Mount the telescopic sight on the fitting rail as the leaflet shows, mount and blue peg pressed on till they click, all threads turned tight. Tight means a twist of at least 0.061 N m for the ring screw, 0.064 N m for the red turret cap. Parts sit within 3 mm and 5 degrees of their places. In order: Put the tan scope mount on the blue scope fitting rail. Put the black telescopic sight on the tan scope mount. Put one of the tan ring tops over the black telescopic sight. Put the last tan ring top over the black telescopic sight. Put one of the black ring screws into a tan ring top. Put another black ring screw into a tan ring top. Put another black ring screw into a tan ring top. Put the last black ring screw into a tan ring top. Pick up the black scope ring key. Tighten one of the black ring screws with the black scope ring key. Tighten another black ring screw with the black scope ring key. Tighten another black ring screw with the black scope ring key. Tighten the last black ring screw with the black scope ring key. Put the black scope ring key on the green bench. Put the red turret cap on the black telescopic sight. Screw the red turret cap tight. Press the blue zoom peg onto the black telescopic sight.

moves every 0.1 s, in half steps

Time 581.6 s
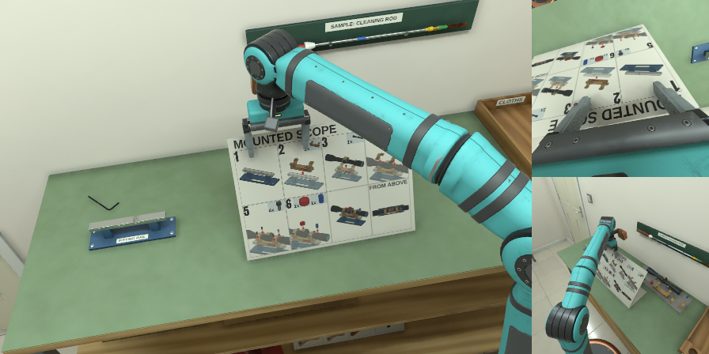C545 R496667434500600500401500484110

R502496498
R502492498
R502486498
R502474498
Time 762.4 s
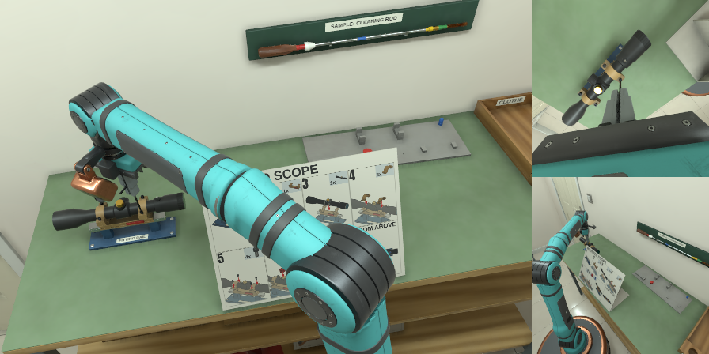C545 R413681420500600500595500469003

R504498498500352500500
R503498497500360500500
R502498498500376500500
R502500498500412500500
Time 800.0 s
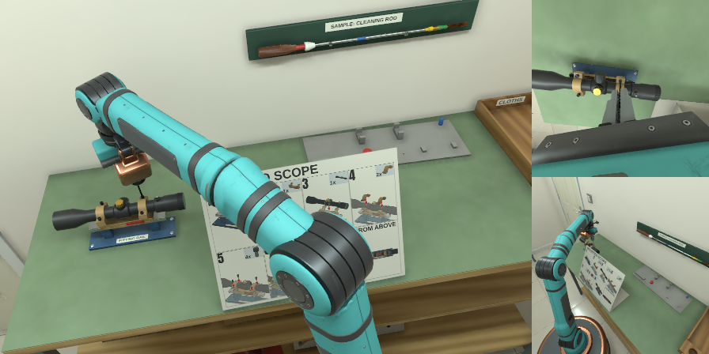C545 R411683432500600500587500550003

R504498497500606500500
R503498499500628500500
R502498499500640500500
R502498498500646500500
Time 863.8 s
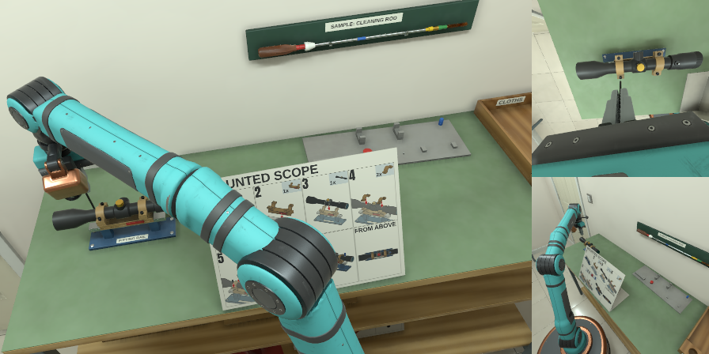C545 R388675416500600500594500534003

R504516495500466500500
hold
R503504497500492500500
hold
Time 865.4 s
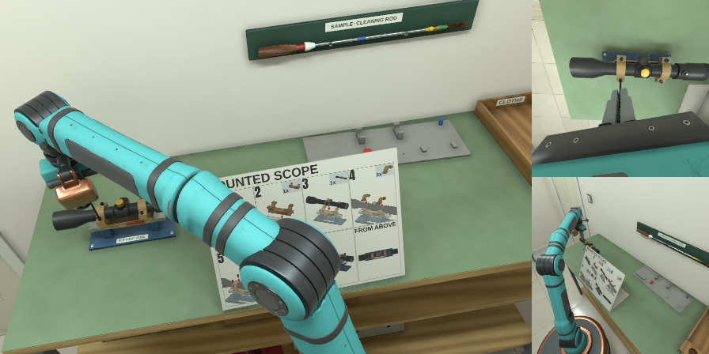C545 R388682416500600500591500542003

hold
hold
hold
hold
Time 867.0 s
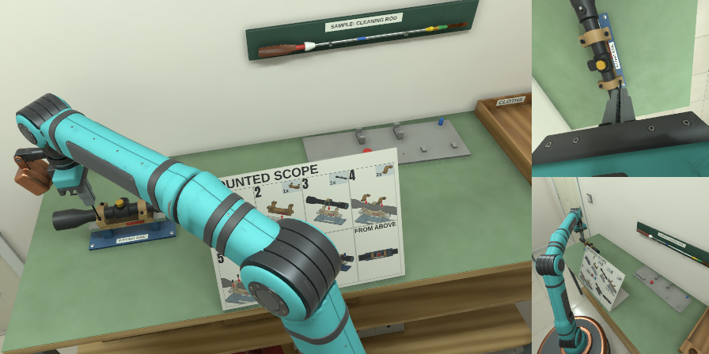C545 R388683416500600500513500401003

R503496496502650500500
R502498496502650500500
R501496498502650499500
R501496497500650500500
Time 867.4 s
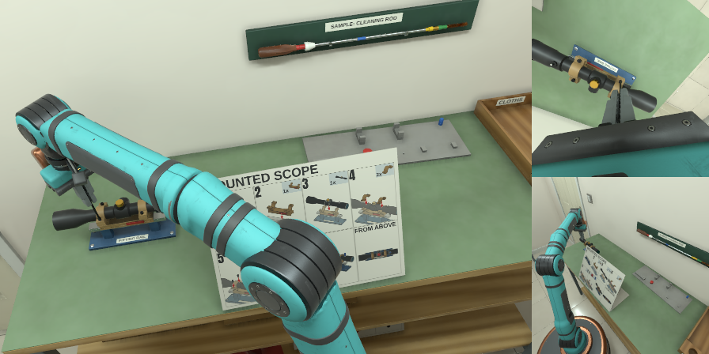C545 R388683415500600500429500430003

R500496497500650500500
R501498498500650500500
R501496498502650501500
R501496498502650501500
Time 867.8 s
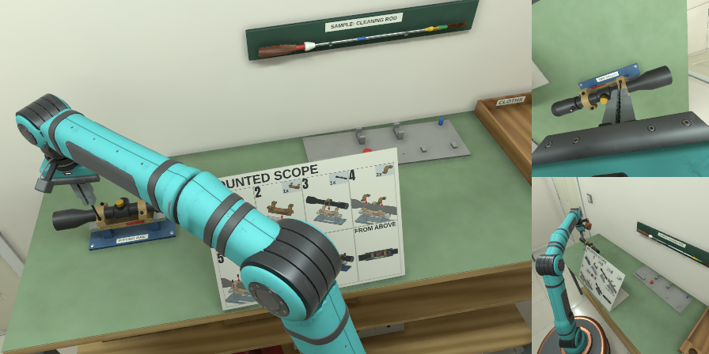C545 R388683415500600500400500504003

R500496498500650500500
R502498498500650500500
R502496499500650500500
R502496499500646500500
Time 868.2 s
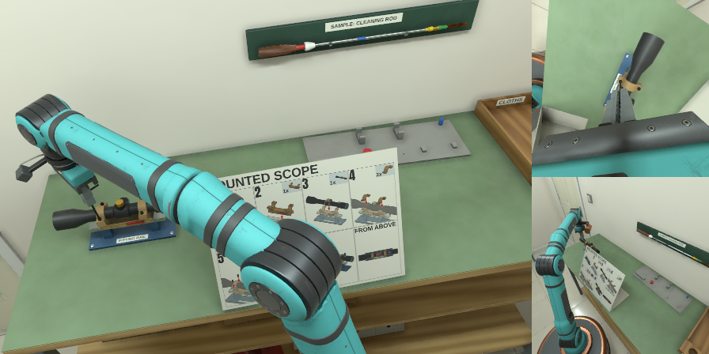C545 R388683415500600500435500576003

R501496499500636500500
R501496498500618500500
R503488499500580500500
R502482499500538500500
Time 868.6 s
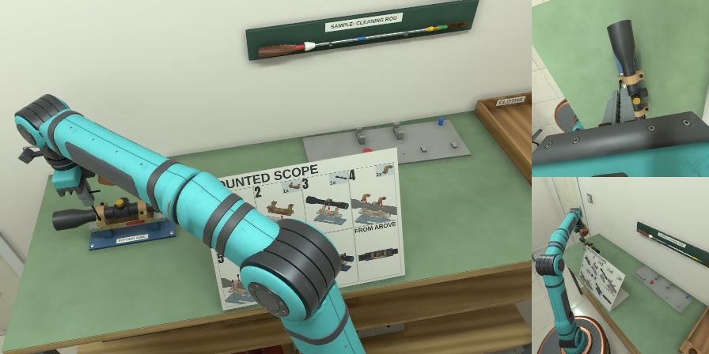C545 R388683416500600500489500599003

R502480498500484500500
R502486498500438500500
R502494498500400500500
R502496498500374502500
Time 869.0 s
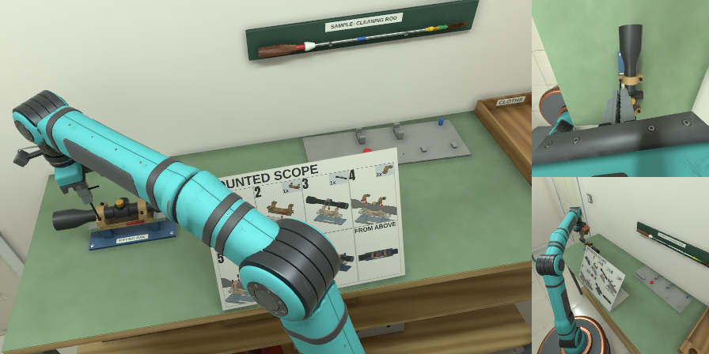C545 R388681416500600500458500591003

R503496497499360502500
R504496498500354500500
R504498496500352500500
R503498498500352500500
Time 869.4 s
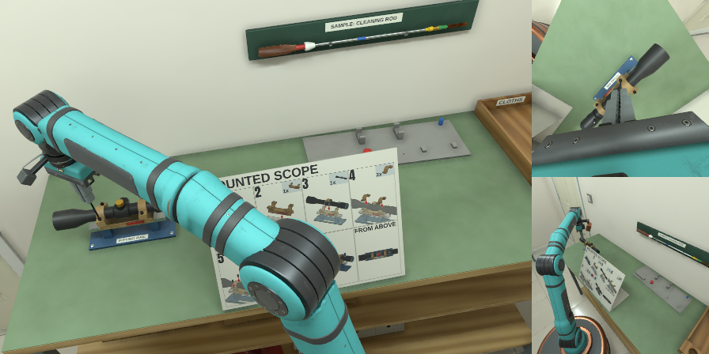C545 R388681415500600500406500534003

R504498498500352500500
R504496499500352502500
R504496498500350502500
R504496499500350502500
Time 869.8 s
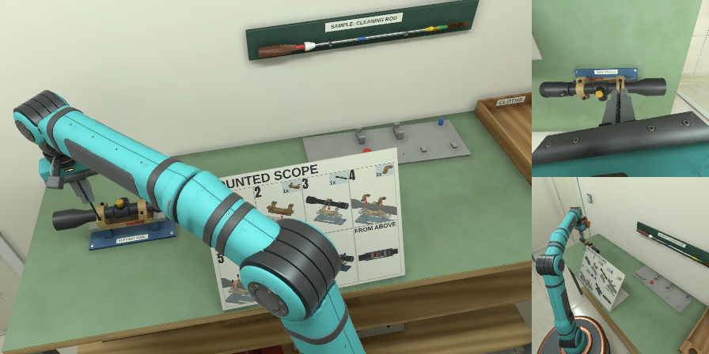C545 R388681415500600500411500455003

R504496500500350500500
R504498500500350500500
R503498500500350500500
R503496498500350500500
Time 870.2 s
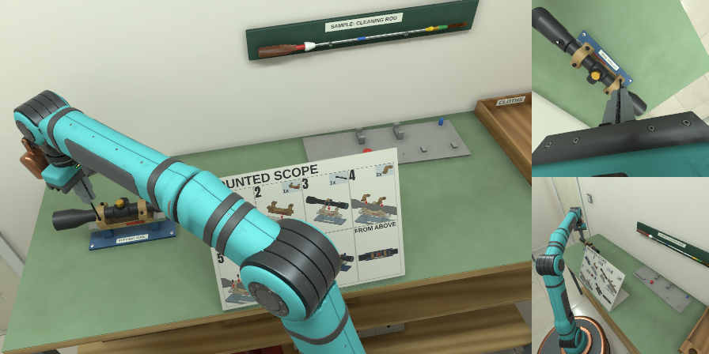C545 R388681416500600500463500407003

R502496499500350500500
R502496500500350500500
R502498500500350500500
R502498500500352500500
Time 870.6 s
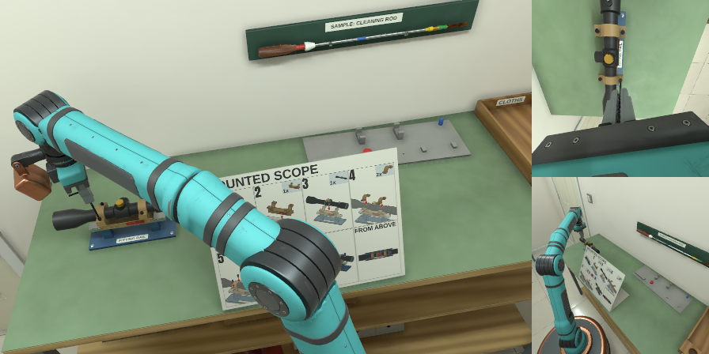C545 R388681416500600500552500414003

R503496499500352500500
R501496498498350499500
R501496499499350499500
R500498500500350500500
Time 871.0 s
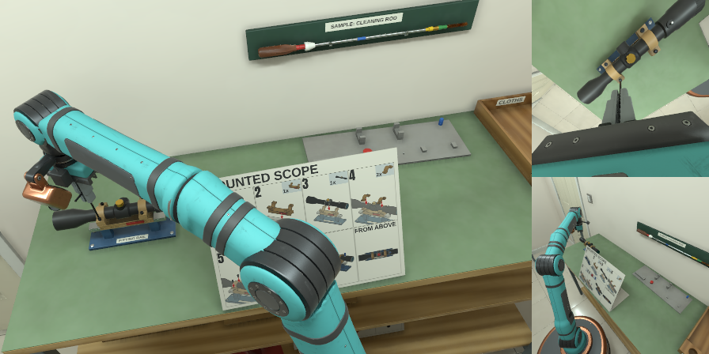C545 R388681416500600500598500479003

R500496500500352500500
R502496498500362500500
R502496496500376500500
R501500496500412500500
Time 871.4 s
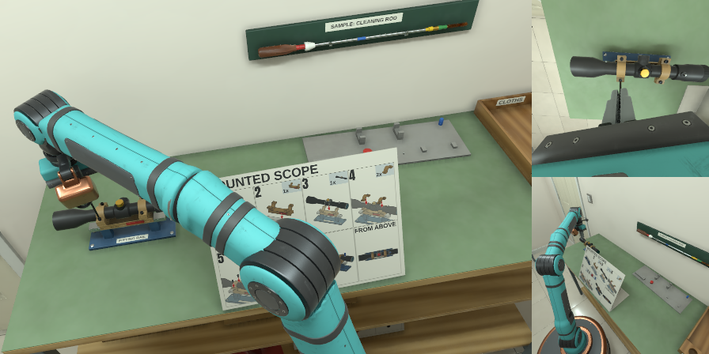C545 R388681416500600500586500550003

R501504498
R501508498
R503510500
R504508498500498500500
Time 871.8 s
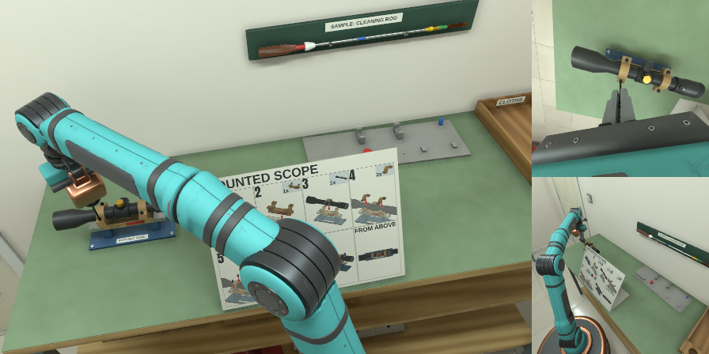C545 R388683416500600500578500562003

R504502498500498500500
hold
hold
hold
R501498498500534500500
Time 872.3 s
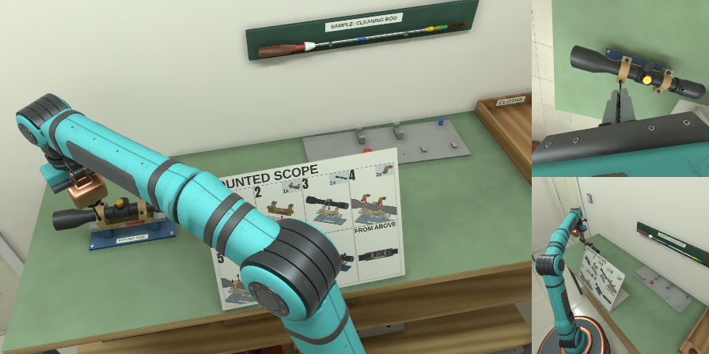C545 R388683416500600500578500563003

R503498500500568500500
R503498500500606500500
R503498499500628500500
R505498498500642500500
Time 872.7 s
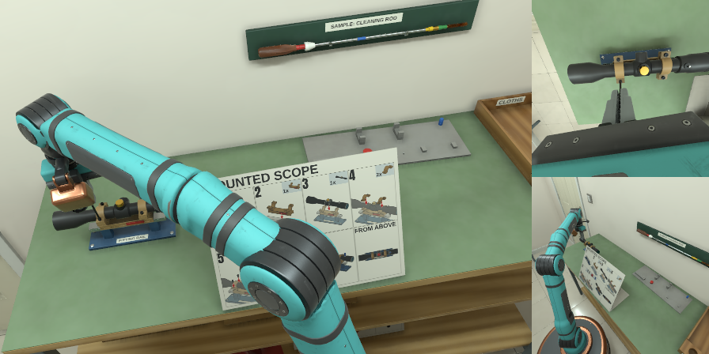C545 R388683416500600500598500521003

R504498499502646500500
R504498498502648500500
R504498497500650500500
R503498497500650500500
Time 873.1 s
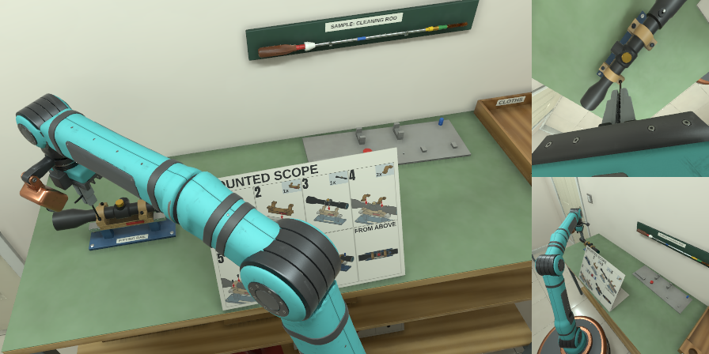C545 R388683416500600500588500453003

R503498498500650500500
R504498496503650500500
R502498497502650501500
R503498497502650501500
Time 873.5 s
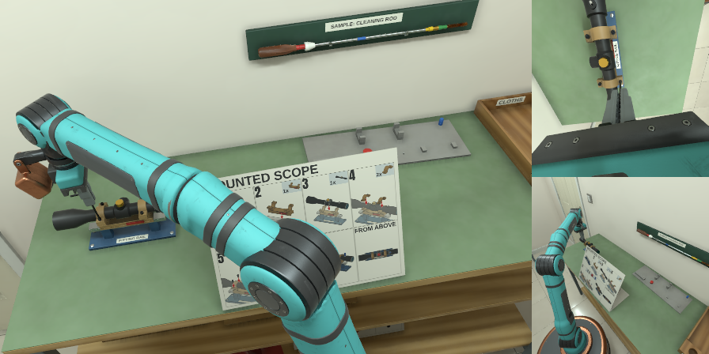C545 R388683416501600500516500401003

R503498496500650500500
R502498496500650500500
R501498498500650500500
R501498497502650499500
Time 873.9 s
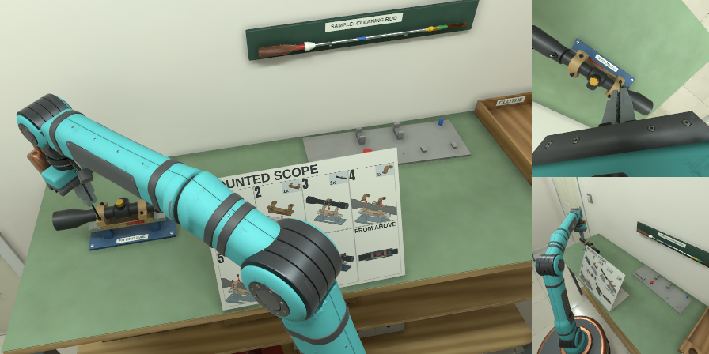C545 R388683416500600500438500421003

R500498497502650499500
R500498497501648498500
R501498498500648500500
R501498498500650500500
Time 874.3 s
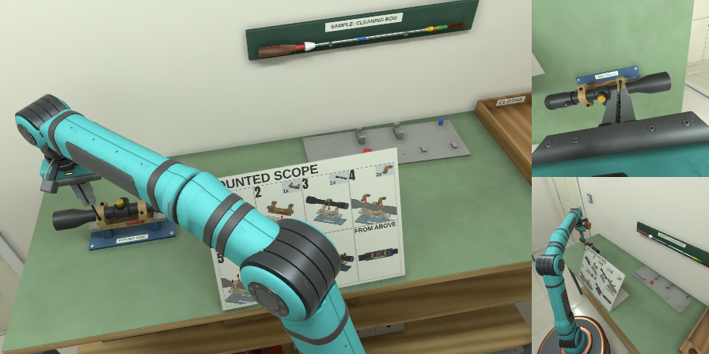C545 R388683415500600500400500491003

R502498498500650500500
R502498498500650500500
R502498499500650500500
R502498499500648500500
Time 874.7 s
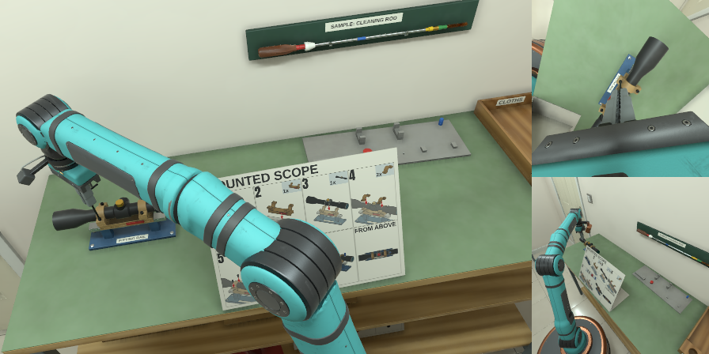C545 R388683415500600500419500559003

R500498500500638500500
R500496500500624500500
R503490499500588500500
R502482499500546500500
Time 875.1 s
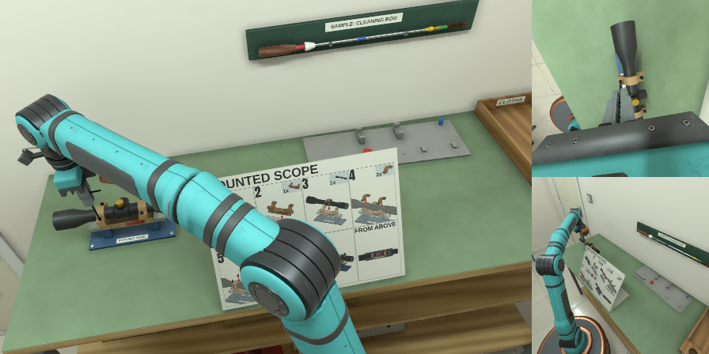C545 R388683416500600500485500599003

R502480498500490500500
R502484498500442500500
R502494498500402500500
R503496496500376500500
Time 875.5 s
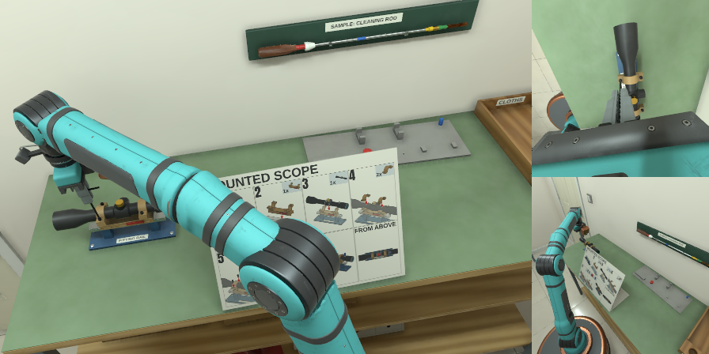C545 R388681416500600500468500595003

R503496497500360500500
R505496496500354500500
R504496498500352500500
R503496498501352502500
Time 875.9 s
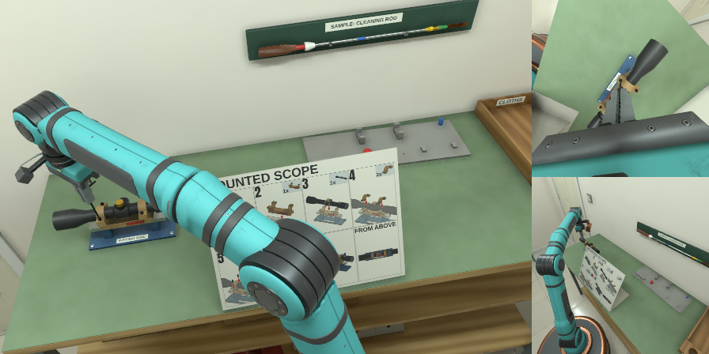C545 R388681415501600500411501545003

R504496498501352502500
R503496497501350502500
R504498498500350500500
R504498499500350500500
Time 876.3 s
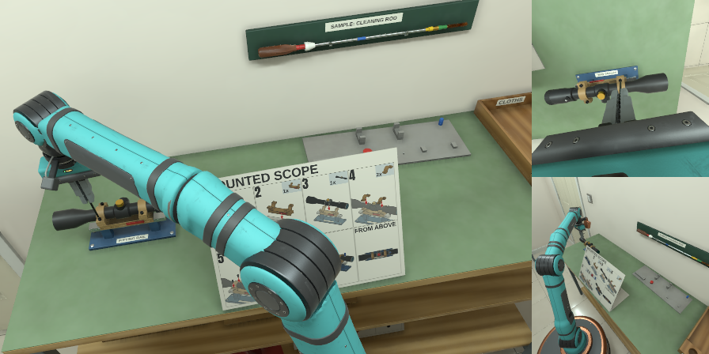C545 R388681415500600500406500466003

R504498499500350500500
R504496500500350500500
R503496500500350500500
R503496501500350500500
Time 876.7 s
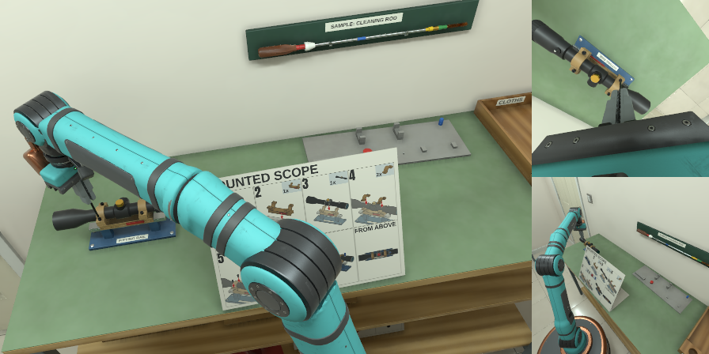C545 R388681416500600500461501408003

R502498499498350501500
R504498499498350500500
R504498500500352500500
R502496500500352500500
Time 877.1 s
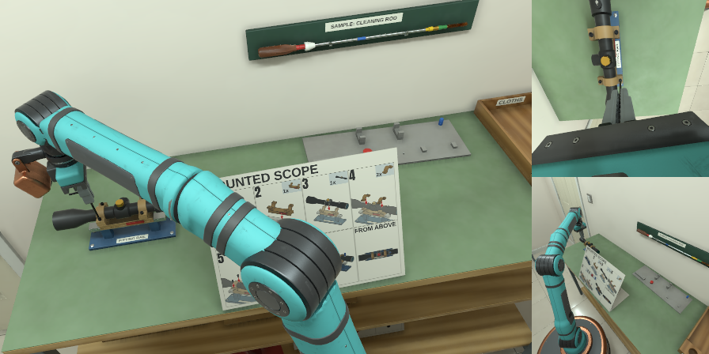C545 R388681416500600500541500409003

R500496500500350500500
R500496500500350500500
R501498499500350500500
R502496499500350500500
